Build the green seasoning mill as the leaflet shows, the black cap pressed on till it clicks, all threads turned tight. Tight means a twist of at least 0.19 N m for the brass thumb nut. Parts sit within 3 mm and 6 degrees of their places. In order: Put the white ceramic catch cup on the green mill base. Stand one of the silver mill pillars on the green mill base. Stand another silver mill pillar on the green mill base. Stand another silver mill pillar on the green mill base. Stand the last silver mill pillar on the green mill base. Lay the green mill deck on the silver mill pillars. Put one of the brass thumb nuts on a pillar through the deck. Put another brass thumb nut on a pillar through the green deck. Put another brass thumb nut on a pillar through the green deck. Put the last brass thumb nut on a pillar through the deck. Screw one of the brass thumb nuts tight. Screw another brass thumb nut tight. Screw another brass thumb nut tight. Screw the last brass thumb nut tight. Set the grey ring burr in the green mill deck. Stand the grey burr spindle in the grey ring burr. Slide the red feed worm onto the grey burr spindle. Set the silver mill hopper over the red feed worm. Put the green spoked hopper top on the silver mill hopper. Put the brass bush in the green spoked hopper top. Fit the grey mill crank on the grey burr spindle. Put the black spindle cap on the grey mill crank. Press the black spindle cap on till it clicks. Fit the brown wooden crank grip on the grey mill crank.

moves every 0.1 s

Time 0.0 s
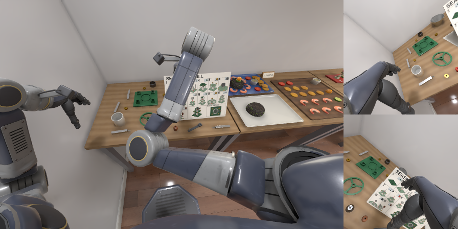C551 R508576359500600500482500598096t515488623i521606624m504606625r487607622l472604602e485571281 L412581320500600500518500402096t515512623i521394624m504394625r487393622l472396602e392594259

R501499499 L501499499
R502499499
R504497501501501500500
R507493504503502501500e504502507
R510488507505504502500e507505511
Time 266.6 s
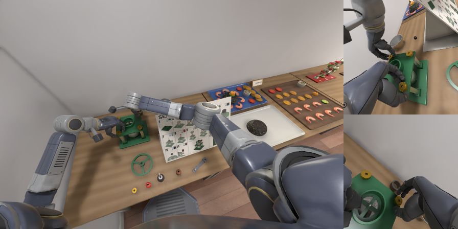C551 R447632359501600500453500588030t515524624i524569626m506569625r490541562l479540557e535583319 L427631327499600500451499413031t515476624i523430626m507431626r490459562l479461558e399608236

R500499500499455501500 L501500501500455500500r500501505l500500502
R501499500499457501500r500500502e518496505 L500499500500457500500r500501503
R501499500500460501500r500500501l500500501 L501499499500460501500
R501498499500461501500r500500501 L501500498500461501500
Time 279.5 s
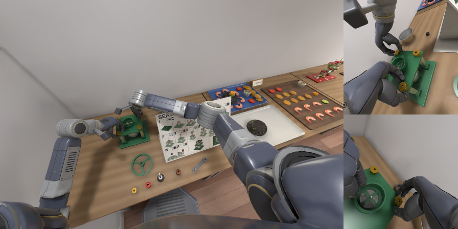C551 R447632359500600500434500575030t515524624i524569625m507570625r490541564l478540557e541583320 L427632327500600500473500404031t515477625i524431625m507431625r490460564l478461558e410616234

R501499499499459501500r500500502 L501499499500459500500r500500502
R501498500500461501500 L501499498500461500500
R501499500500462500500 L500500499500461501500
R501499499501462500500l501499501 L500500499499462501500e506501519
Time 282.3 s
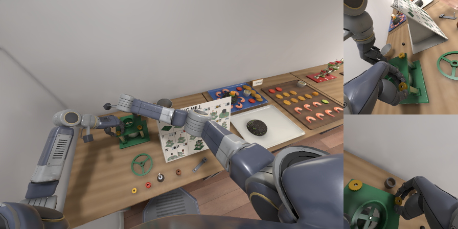C551 R447632360500600500497500600017t514528625i525560626m506561626r490541558l479540553e524587313 L427632326500600499417500444017t516471624i524439625m506439625r490460559l479460554e397606243

R501499498500535500500 L501499500500534499500
R501499497500516499500r499501499l500501499 L502499500500516500500
Lr499499499l500499498
hold
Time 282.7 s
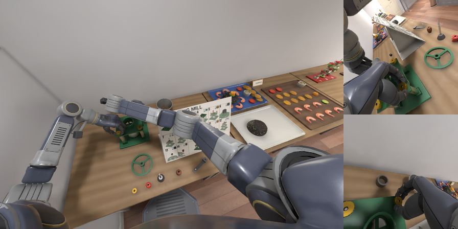C552 R447632359500600500528499596017t514529624i525560626m506561626r490542557l479540552e515583309 L428632326501600500404500472017t516471624i524439625m507439625r490459557l479459552e394601249

R501499498500500500500t504515496i498491497m499493497r500501499l500501499 L502499499
Rt504516495i498490496m499492496 Lt497486496r500499499
Rt504517495r500501499e499494503
R501499499e500489506
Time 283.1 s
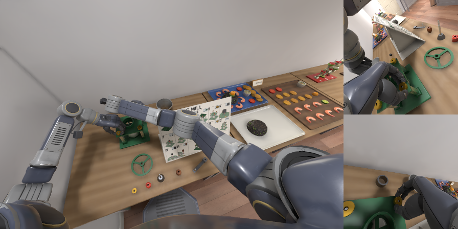C551 R447632359500600501528499596017t514529624i525560626m506561625r490543556l478541551e515583310 L428632326500600499404500472017t516471624i524440625m507439625r490458556l478458551e394601249

Re501488506
Rt504514496i497491497m500493497e500488506
R501499499t504512497i498492498m500494498 Lt497491497i499503499m499506497
hold
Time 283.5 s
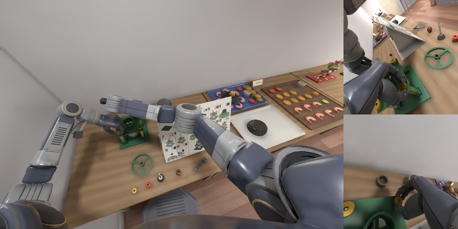C551 R447632359500600501528499596017t515529624i524561626m506561625r490543556l478542551e516578312 L428632326500600499404500472018t515472624i524440625m507438625r490457556l478458551e394601250

Rt503512497
Lt498489497i500503499
Lt498488497m500507497
Lt498486497i500504499
Rt501506499i499496499m500497499 Lt499493498i499502499m500504498
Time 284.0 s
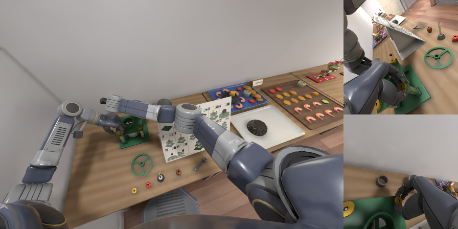C551 R447632359500600500528499596017t515529624i525561626m506561626r490543556l478542551e516578312 L428632326500600499404500472018t515472624i524440625m506439625r490457556l478458551e394601250

Rt500501500i500500501m500499500 L501498499t500501500i499500500m499500500
Rt500499500i500502500m500502500 L501498499501500500500t500502500i500498500m500499500
Rt500497500i500503500m500503500 L500498500t500503500i500497500m500497500
R502499499499495501500t500496500i500504499m500504500 L500498500500495500500t500504500i500496500m500496500
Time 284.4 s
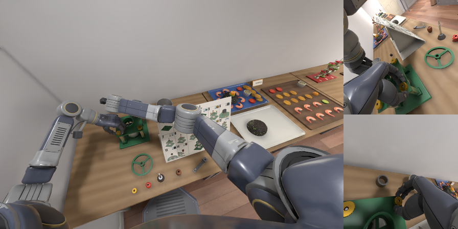C551 R446632359500600500527500596022t514526625i525563626m506564626r490543556l478542551e516578312 L427631327500600500404500471023t515474624i524437625m506436625r490457556l478458551e394601249

R502499499499488501500t501494499i500509499m500507499r500499502l500499501 L501499499500488500500i500497500
R502500499500477500500t501498499i499507499r500497503l501498505e525504510 L502499499500476500500t500501500i500498500
R502500499501464500500i499504500r500498506l500499504 L502499499500464501500t500499500i500497500m500497500r500501502l500501501
R502499499500457500500t500502500i499500500r500499504l501498504 L501499498500457501500i500497500r500501504l500502504
